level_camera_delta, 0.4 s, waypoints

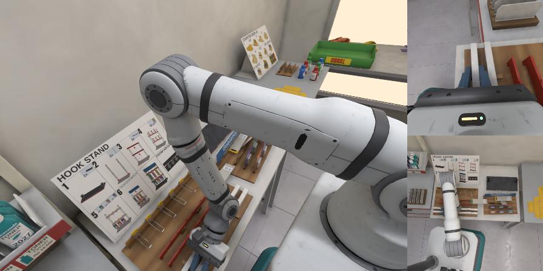R -78 668 161, -42 67 -61, -82 0 57, 19. Base. Camera 1415, -5 64 76, 100 8 0

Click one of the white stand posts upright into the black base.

R500500500500500500481 B500500500
